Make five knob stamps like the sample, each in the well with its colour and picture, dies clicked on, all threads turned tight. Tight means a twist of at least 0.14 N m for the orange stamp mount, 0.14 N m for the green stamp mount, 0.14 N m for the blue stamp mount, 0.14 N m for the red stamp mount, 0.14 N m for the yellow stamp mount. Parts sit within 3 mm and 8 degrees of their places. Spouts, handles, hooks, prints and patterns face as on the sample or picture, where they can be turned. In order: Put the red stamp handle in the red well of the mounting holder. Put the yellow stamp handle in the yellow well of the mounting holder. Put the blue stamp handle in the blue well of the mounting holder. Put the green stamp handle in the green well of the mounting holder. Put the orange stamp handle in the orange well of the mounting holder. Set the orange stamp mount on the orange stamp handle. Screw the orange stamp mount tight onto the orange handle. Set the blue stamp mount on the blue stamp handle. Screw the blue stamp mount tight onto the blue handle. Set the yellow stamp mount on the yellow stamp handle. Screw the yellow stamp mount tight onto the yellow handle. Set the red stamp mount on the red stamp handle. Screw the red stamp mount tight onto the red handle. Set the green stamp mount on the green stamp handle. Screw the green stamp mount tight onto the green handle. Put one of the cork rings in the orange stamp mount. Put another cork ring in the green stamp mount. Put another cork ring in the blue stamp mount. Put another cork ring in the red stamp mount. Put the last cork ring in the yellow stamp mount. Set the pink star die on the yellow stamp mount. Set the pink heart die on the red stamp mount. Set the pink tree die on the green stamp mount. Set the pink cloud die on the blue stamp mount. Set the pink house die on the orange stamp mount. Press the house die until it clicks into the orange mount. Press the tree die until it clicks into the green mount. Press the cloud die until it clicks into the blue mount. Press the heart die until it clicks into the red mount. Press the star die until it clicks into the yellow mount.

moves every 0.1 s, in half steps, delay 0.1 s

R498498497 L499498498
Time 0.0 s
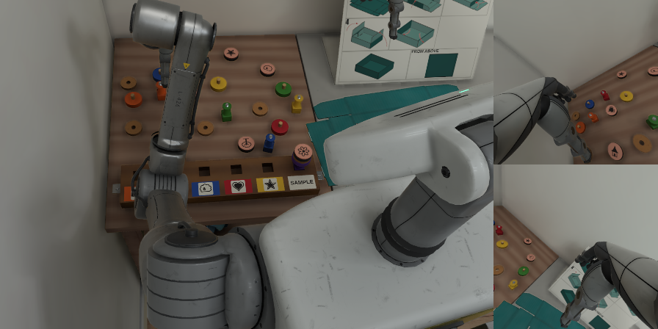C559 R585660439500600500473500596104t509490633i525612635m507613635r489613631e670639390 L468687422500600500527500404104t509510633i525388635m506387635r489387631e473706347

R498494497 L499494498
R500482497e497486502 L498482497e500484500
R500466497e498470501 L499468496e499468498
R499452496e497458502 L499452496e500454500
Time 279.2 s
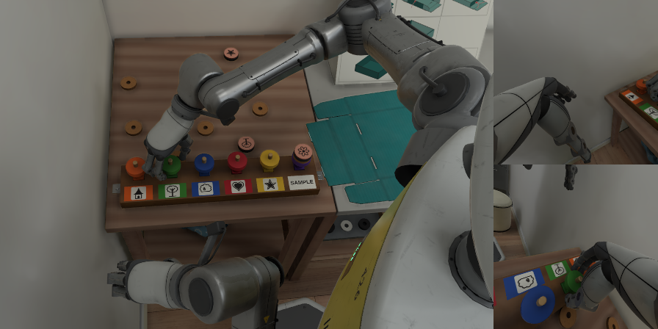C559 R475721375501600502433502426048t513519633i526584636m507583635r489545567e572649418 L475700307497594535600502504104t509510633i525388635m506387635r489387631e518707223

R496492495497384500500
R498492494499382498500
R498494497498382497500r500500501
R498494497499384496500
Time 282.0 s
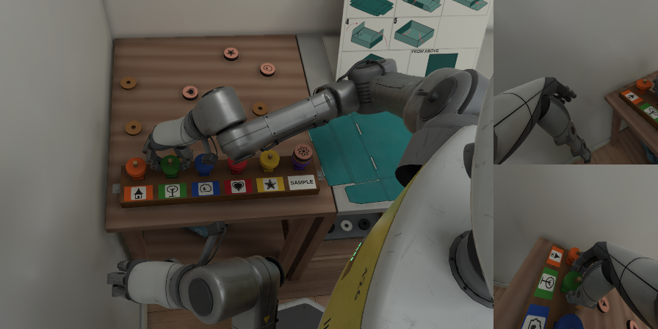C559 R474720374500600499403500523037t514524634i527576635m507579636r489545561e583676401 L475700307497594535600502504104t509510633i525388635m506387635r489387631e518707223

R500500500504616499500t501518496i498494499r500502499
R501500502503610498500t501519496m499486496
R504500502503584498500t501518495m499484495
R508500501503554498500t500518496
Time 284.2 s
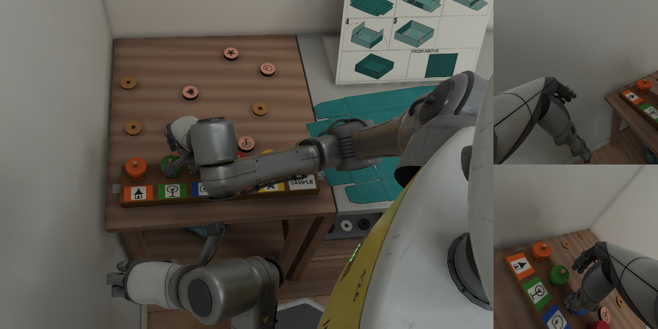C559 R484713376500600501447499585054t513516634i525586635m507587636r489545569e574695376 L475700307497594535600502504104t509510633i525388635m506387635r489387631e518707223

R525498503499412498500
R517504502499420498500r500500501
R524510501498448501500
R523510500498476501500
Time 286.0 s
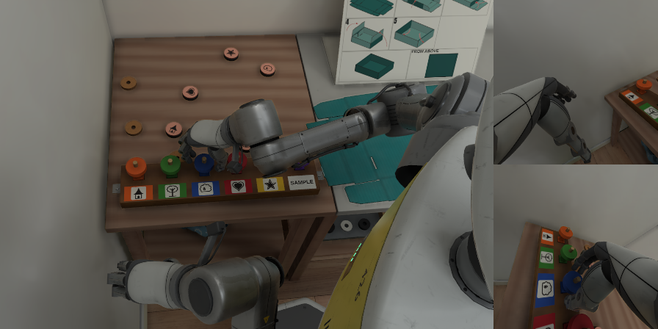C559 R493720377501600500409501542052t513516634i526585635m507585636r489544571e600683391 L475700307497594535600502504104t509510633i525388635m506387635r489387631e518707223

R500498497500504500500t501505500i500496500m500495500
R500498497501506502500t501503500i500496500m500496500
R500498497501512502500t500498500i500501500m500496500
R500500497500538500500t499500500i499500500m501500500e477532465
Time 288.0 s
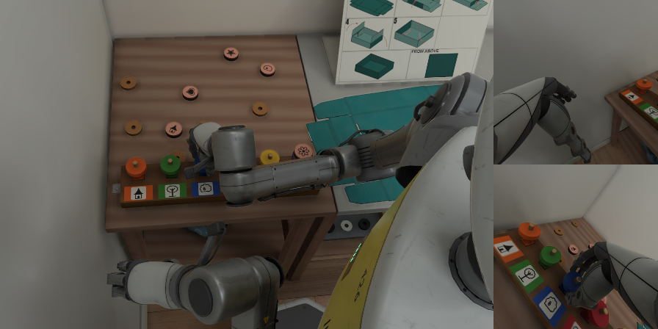C559 R493720377500600500458500591041t514522634i527578635m506579635r489544564e585698371 L475700307497594535600502504104t509510633i525388635m506387635r489387631e518707223

R500484497t499494500i499507500m500506500r500500502
R498472501t499491500i499510500m500509500r500500504
R489462511t499494500i499507500m500506500r500500505
R476456524r500500504
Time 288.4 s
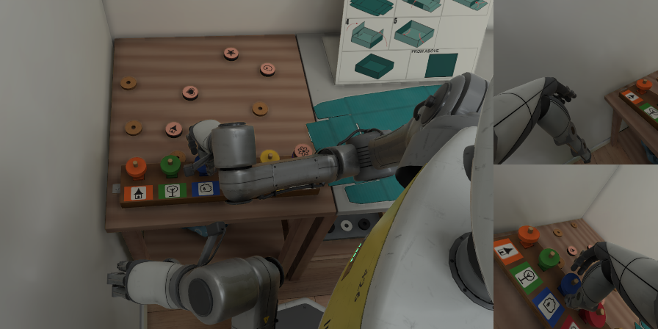C559 R493717377500600500458500591053t513516634i527585635m506585635r489544566e584698371 L475700307497594535600502504104t509510633i525388635m506387635r489387631e518707223

R461454541i499501500r500500503
R454460549e449478535
R461474544
R472490532
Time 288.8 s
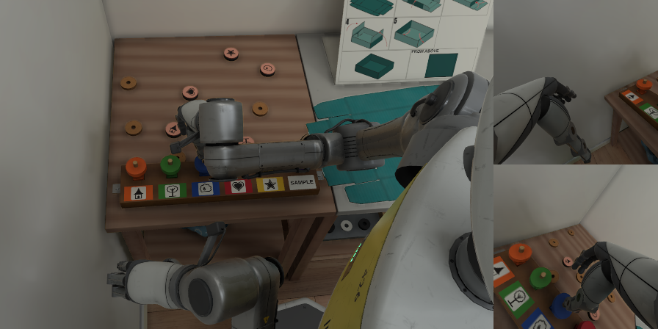C559 R485708386500600499458501591059t512513634i526588635m506588635r489544571e573694378 L475700307497594535600502504104t509510633i525388635m506387635r489387631e518707223

R486498514
hold
hold
hold
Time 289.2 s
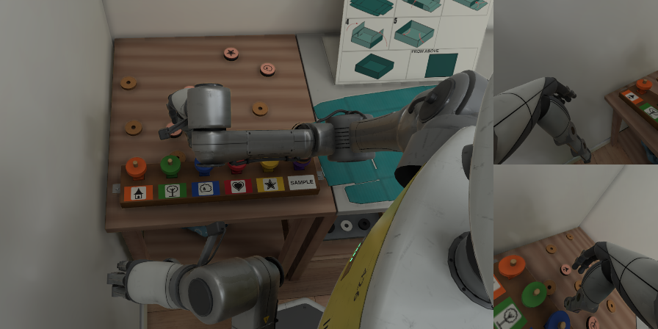C559 R482707389500600499458501591059t512513634i526588635m506588635r489544571e572693379 L475700307497594535600502504104t509510633i525388635m506387635r489387631e518707223

R502498499
Rt500498501i499504501m500495498
Rt498491502i496512502m499481488
Rt497483500i493519500m499466470
Rt497481498i493518498m500466458
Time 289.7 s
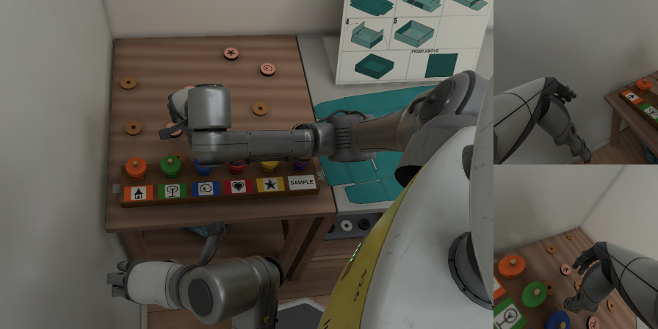C559 R482707389500600500458500591061t512510635i524594637m506580631r489544571e572693379 L475700307497594535600502504104t509510633i525388635m506387635r489387631e518707223

Rt498486497i495511497m501480460
Rt499492499
hold
Rm500500497
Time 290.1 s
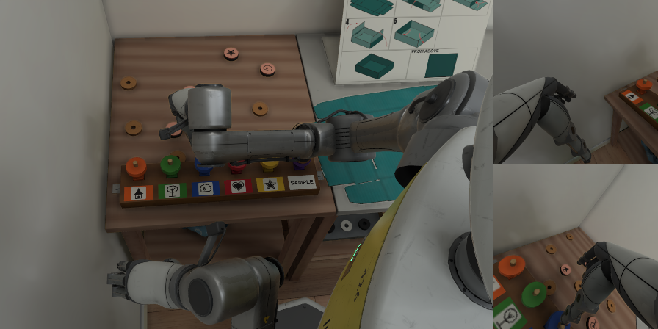C559 R482707389500600500458500591071t509491633i517609635m506547583r489544571e572693379 L475700307497594535600502504104t509510633i525388635m506387635r489387631e518707223

R498500501t501505501i500501500
R490504513498498501500t501509501i499498500
R478510530495498504500t502511501i500494500
R461518551495498507500t502511500i500491499
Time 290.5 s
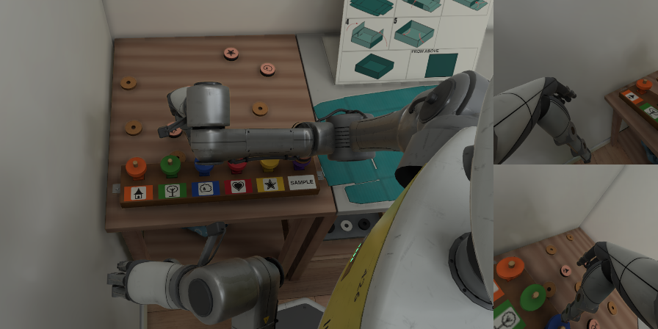C559 R480708391500600499457501590064t510497634i516606636m506547581r489544571e572693379 L475700307497594535600502504104t509510633i525388635m506387635r489387631e518707223

R451524567495498507500t502510498i500490499
R441526577497496505500t502510495i499490496e475476530
R436528584497496505500t502510492i499490493e468470533
R436530586495498507500t501505495i500492493e461470528
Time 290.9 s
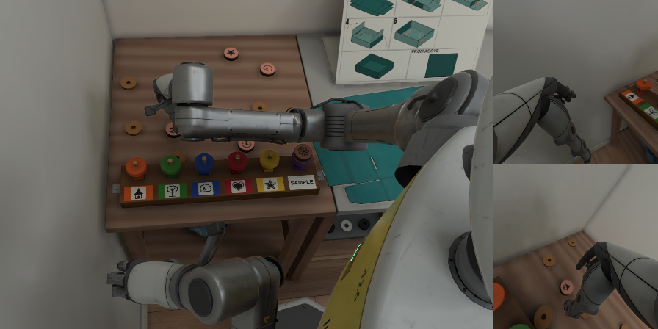C559 R469714406497600495455503589043t512511631i516592633m506547581r489544571e568690383 L475700307497594535600502504104t509510633i525388635m506387635r489387631e518707223

R436530586495498507500t501504495i500496495e457472523
R437528585496498508500t501503497
R436528586498498507500t500506500i501495500m500500499r500500499
R436530586498498507500t500499501i500499499r500500501
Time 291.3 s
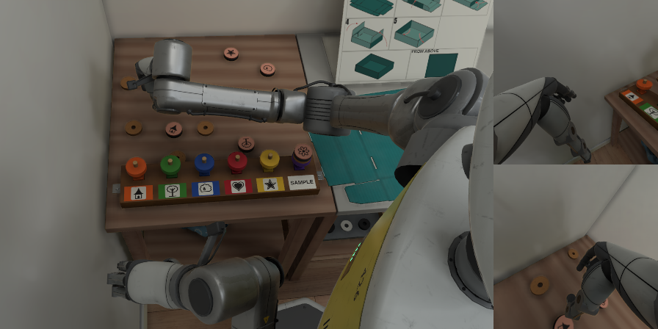C559 R456721423494599490454506588034t514517624i516586627m506547580r489544571e559683389 L475700307497594535600502504104t509510633i525388635m506387635r489387631e518707223

R435530585496498508500t500501500i500499500
R440530578496498508500t500507500i501493498m500500498r500500499
R448528569498498507500t500500499i500500499m500500501r500499500
R463526553498498507500t500501499i500499499m500500501r500500499
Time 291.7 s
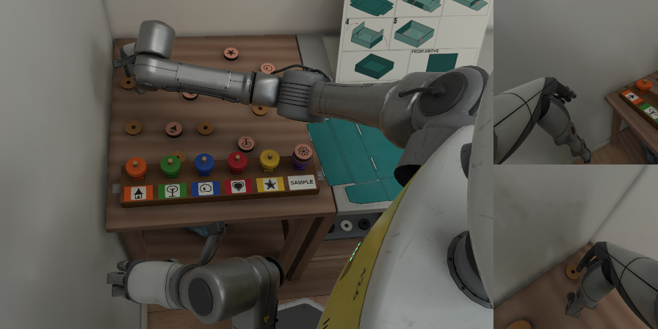C559 R441729442490598486452508587026t515521625i517580626m506547579r489544571e540673391 L475700307497594535600502504104t509510633i525388635m506387635r489387631e519707223

R474522535498498507500t500508497i501493498m500500498r500500498
R488512517t500499500i500501500m501500500r500501500
Rt500506499i501494498m500500498r500500499
R500498497501500502500t499494500i499506500m500500502r500500502
